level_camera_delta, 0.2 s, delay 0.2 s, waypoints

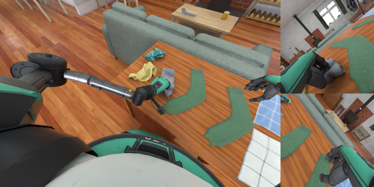R 480 382 194, 0 100 0, 26 0 97, 44, tips 15 17 125, 21 76 125, 4 76 126, -13 77 121, -27 79 109. L 128 476 278, 33 90 29, -66 44 -61, 14, tips 16 -31 124, 21 -61 125, 4 -59 126, -12 -57 122, -28 -60 110. Base. Head 15 55. Camera 1278, -3 88 47, 100 3 0

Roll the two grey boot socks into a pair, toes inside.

R500500501500501500499t500500500i500500501m500500500r500500500l500500500 L502504502500500499486t500493500i500508500m500503500r500509500l500510500 B500500500
